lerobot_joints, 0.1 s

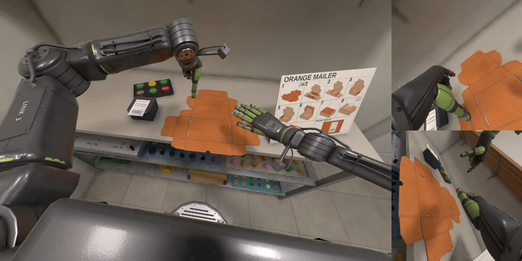R joints 56 72 -76 129 25 -26 30, 455 -173 967, 50 12 -86, 52 75 41, 28, tips 56 104 75, 26 140 101, 5 153 102, -18 145 98, -40 120 89. L joints 98 29 -85 98 63 -84 70, 549 74 1088, 0 0 -100, -100 0 0, 72, tips 15 12 123, 16 -105 124, 6 -43 74, -10 -40 66, -22 -39 60. Torso joints 446. Base. Head 8 54. Camera 96 9 1406, 59 8 -81, 14 -99 0
{"right_j1.pos": 56.1, "right_j2.pos": 72.4, "right_j3.pos": -76.4, "right_j4.pos": 129.4, "right_j5.pos": 25.5, "right_j6.pos": -26.0, "right_j7.pos": 30.1, "right_grip.pos": 29, "right_thumb_x.pos": 55.6, "right_thumb_y.pos": 103.8, "right_thumb_z.pos": 74.6, "right_index_x.pos": 26.2, "right_index_y.pos": 140.1, "right_index_z.pos": 101.2, "right_middle_x.pos": 4.7, "right_middle_y.pos": 153.1, "right_middle_z.pos": 102.2, "right_ring_x.pos": -17.8, "right_ring_y.pos": 145.1, "right_ring_z.pos": 97.6, "right_little_x.pos": -39.8, "right_little_y.pos": 120.2, "right_little_z.pos": 88.6, "left_j1.pos": 97.7, "left_j2.pos": 29.0, "left_j3.pos": -85.5, "left_j4.pos": 98.2, "left_j5.pos": 63.3, "left_j6.pos": -84.0, "left_j7.pos": 69.6, "left_grip.pos": 75, "left_thumb_x.pos": 15.2, "left_thumb_y.pos": 12.3, "left_thumb_z.pos": 123.0, "left_index_x.pos": 15.6, "left_index_y.pos": -105.5, "left_index_z.pos": 123.8, "left_middle_x.pos": 6.1, "left_middle_y.pos": -43.5, "left_middle_z.pos": 74.1, "left_ring_x.pos": -10.2, "left_ring_y.pos": -40.5, "left_ring_z.pos": 65.8, "left_little_x.pos": -21.6, "left_little_y.pos": -39.1, "left_little_z.pos": 59.8, "t1.pos": 446.5, "forward.pos": 0.0, "left.pos": 0.0, "turn_left.pos": 0.0, "pan.pos": 8.1, "tilt.pos": 53.6}

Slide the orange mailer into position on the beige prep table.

{"right_j1.pos": 54.9, "right_j2.pos": 72.5, "right_j3.pos": -76.4, "right_j4.pos": 129.4, "right_j5.pos": 32.9, "right_j6.pos": -31.1, "right_j7.pos": 36.4, "right_grip.pos": 29, "right_thumb_x.pos": 55.5, "right_thumb_y.pos": 104.2, "right_thumb_z.pos": 74.3, "right_index_x.pos": 27.1, "right_index_y.pos": 142.8, "right_index_z.pos": 97.5, "right_middle_x.pos": 4.8, "right_middle_y.pos": 153.1, "right_middle_z.pos": 102.2, "right_ring_x.pos": -18.0, "right_ring_y.pos": 144.6, "right_ring_z.pos": 97.0, "right_little_x.pos": -40.0, "right_little_y.pos": 123.3, "right_little_z.pos": 84.9, "left_j1.pos": 97.7, "left_j2.pos": 29.0, "left_j3.pos": -85.5, "left_j4.pos": 98.2, "left_j5.pos": 63.3, "left_j6.pos": -84.0, "left_j7.pos": 69.6, "left_grip.pos": 75, "left_thumb_x.pos": 15.1, "left_thumb_y.pos": 12.0, "left_thumb_z.pos": 123.1, "left_index_x.pos": 15.8, "left_index_y.pos": -105.7, "left_index_z.pos": 124.2, "left_middle_x.pos": 6.0, "left_middle_y.pos": -43.5, "left_middle_z.pos": 74.0, "left_ring_x.pos": -10.2, "left_ring_y.pos": -40.5, "left_ring_z.pos": 65.8, "left_little_x.pos": -21.3, "left_little_y.pos": -39.2, "left_little_z.pos": 59.8, "t1.pos": 446.5, "forward.pos": 0.0, "left.pos": 0.0, "turn_left.pos": 0.0, "pan.pos": 8.0, "tilt.pos": 53.6}
